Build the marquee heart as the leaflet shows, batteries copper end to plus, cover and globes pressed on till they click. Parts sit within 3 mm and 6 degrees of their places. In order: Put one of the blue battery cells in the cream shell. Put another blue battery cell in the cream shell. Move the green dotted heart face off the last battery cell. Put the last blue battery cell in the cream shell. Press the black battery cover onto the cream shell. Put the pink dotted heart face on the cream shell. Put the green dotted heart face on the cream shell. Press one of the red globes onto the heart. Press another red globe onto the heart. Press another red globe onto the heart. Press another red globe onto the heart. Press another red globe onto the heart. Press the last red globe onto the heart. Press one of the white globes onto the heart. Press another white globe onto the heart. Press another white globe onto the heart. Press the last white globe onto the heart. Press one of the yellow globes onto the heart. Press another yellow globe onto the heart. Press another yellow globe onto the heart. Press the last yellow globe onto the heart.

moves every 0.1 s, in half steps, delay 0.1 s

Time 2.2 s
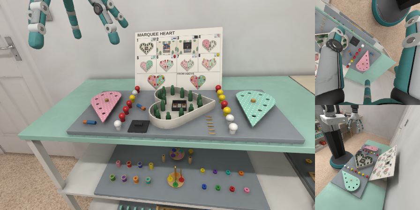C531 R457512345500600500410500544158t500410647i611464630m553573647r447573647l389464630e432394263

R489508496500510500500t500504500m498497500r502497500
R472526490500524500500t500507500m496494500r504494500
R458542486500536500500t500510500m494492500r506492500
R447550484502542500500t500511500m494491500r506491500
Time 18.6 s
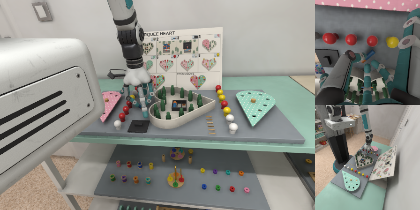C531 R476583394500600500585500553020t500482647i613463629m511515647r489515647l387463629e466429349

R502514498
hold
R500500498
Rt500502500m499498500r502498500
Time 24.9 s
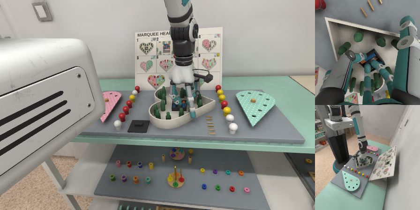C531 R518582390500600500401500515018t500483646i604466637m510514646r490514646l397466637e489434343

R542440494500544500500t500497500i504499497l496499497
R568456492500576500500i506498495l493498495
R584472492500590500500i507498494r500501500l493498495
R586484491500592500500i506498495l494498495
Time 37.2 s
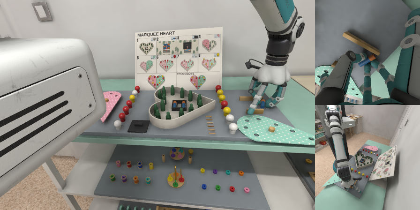C531 R593586386500600500586500449018t500483647i613463629m510514646r490514647l387463629e520479331

Rt500502498i499500501m499498499r502497498l501500501
Rt500503497i496501504m499498498r503497497l503501503
Rt500503497i495502505l504502504
Rr502498498l505502504
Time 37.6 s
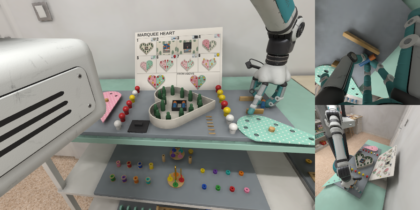C531 R593586386500600500586500449013t500486647i612464630m508512647r491512647l387463629e520479331

R498500498i497501503m500498499r500498499l504501503
hold
Ri498500501l505501504
hold
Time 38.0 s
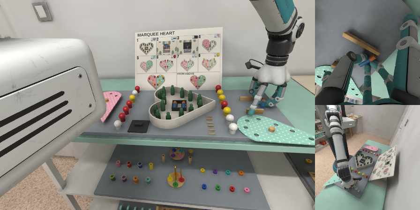C531 R593586386500600500586500449013t500486646i608465634m508512646r492512646l393465634e520479331

hold
R498494498i497501503m500497499
R498486498
R496468499500498500500t500502499i496501503m501498499l499500499
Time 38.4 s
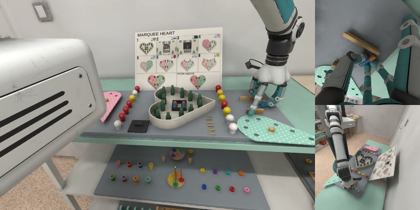C531 R593586386500600500586500449013t500486646i606466635m509512646r492512646l397466638e520478331

R490450499500490500500i501500499
R472436500500466498500
R452432501499442496500t500503499i501500499r499498500
R437444501497424496500
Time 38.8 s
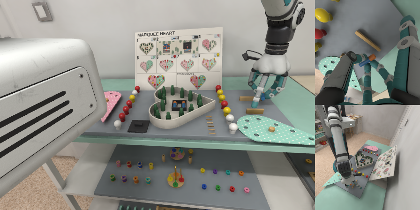C531 R589576387501600500594499465013t500486646i605466636m509512646r492512646l396466637e518466331

R432464502495416497500
R430482502495414497500
R430488502495414497500
R429494500493412497500
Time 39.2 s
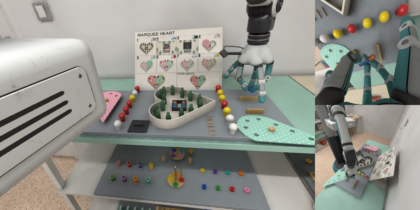C531 R575569387505600500596496526014t500486647i604466637m509512646r491512647l396466637e511447332

R430496502493412497500
R430498502493412497500
R430498502493414497500
R430498502492414497500
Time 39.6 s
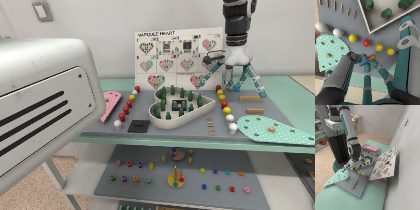C531 R560569388508600499560496580014t500486647i604466637m509512646r491512647l396466637e504438334

R432496502490414498500
R430498502490414498500
R430498502490414498500
R432498502490414498500
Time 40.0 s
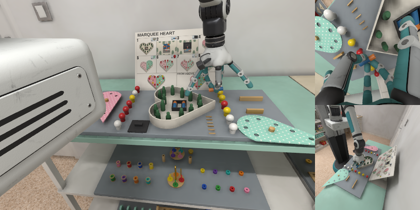C531 R545569389511599498500502600014t500486647i604466637m509512646r491512647l396466637e496431336

R432498502488414498500
R432500502488414498500
R430500502488414498500
R431502500486414498500
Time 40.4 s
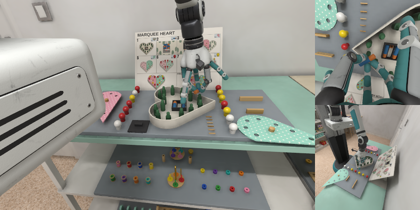C531 R530569390515599498440511579014t500486647i604466637m509512646r491512647l396466637e488427338

R431504500486414498500
R437508501486422498500
R448512502488434500500
R465518499492458499500
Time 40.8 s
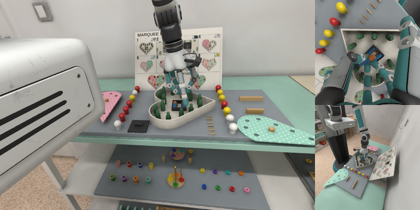C531 R518570390518598497408518535014t500486647i604466637m509512646r491512647l396466637e480424340

R483520496496480501500
R495514497500492500500
R500504498
hold
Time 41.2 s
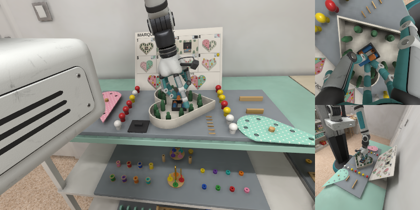C531 R513574391519598497403519513014t500486647i604466637m509512646r491512647l396466637e478426342

hold
Rm500499500r500498499
hold
R504498497
hold
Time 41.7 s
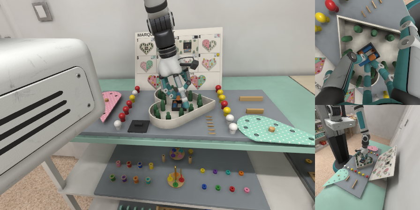C531 R513574391519598498403519514014t500486646i604466637m509512646r491512647l396466637e478426342

hold
R502498498
hold
hold
R502510498
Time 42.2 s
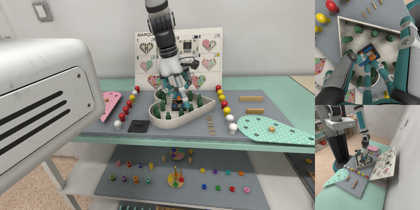C531 R513574391519598498403519514014t500486646i604466637m509512646r491512647l396466637e479426342

R501522496500498500500
R501526496
R500522498
R500520498
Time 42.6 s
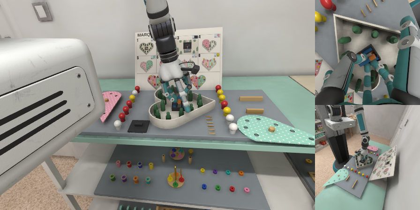C531 R513578390519598497403519513014t500486646i604466637m509512646r491512647l396466637e480429344

R500516498
hold
hold
hold
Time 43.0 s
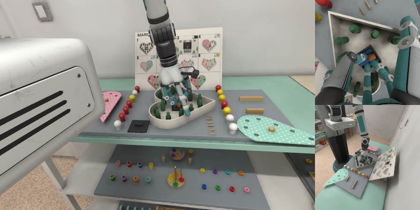C531 R513581390519598497403519513013t500486647i604466637m509512646r491512646l396466637e480431346

hold
R502500498r500499500
Rt500501499
Rt500499500m500501500r500501500
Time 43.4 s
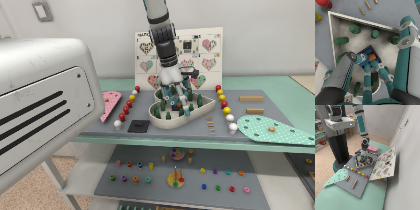C531 R513581390519598498403519513013t500486647i604466637m509512646r491512646l396466637e480431346

R500498498
Rt500499500m501501500r499501500
Rm501502500r499502500
Rt500498500m502502500r498502500
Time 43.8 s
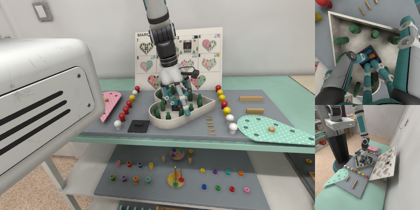C531 R513581390519598498403519513015t500484647i604466637m509513646r491512646l396466637e480431346

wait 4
Rm501501501r499501501
hold
Rm501502501r499502501
hold
hold
R500486498
R500466498
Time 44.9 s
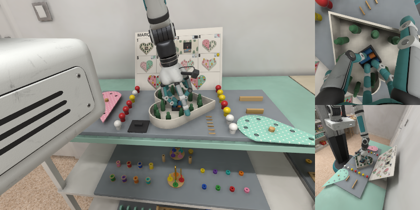C531 R513581390519598498403519513019t500483647i604466637m511514646r489513646l396466637e480431345

R497444494501506504500i503499498m500500501l497499498
R490432489503512510500t500499500i506498495m499499500l494498495
R484440484504522516500i507498494r501500500l493498495
R479462481505530523500i506498495l495498495
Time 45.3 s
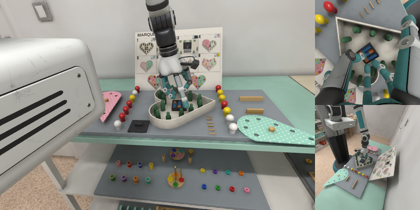C531 R512571390516599498403516517021t500483647i606466635m511515647r489515647l394465635e479423340

R481480481505530521500l496499497
R486490486504522516500i502499498l498499498
R491494491501512510500l497499498
Rl497499497
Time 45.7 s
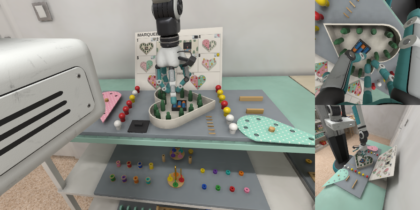C531 R507566387502600500407502536020t500482647i612464630m511514646r490515647l390464632e479419335

Ri503499497
Ri503499498
hold
Rt500494502i499500500m503505502r496504502l502501501
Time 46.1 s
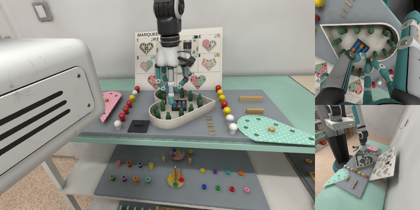C531 R507565386500600500408500538020t500482647i611464631m511514646r490515647l388463629e480418335

Rt500474507i492503507m515521507r485521507l509503508
Rt500450506i482506513m530542506r470541506l518506514
Rt500446501i477507514m537551499r463551499l523508515
Rt500453494i480506511m530541494r470541494l520507512
